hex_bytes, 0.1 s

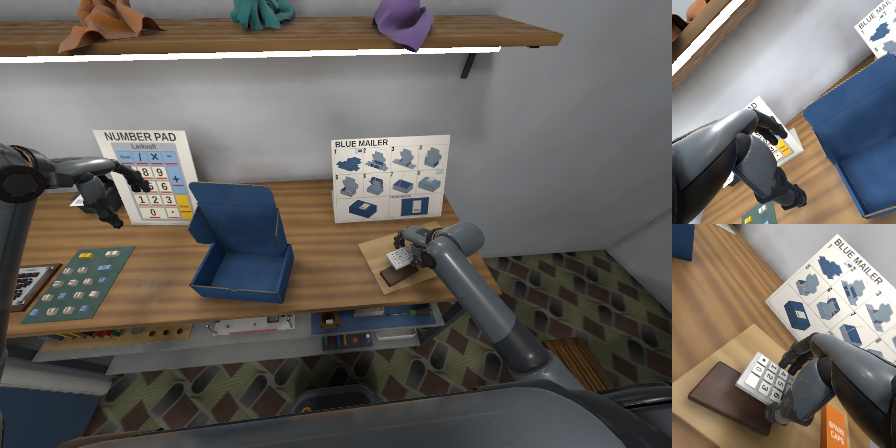R 222 597 392, 0 100 2, -41 -2 91, 53, tips 16 10 124, 26 79 125, 6 80 124, -13 41 58. L -425 319 330, -1 100 7, 4 7 -100, 78, tips 16 0 124, 28 -94 125, 6 -94 125, -13 -40 67. Base. Head -6 49. Camera 1518, 0 76 65, 100 0 0

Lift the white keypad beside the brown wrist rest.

89878C8108148057AB9AC8088177F7800800800800800800800800800800800800800800800300800800800800800800800800800800800800800800800800800
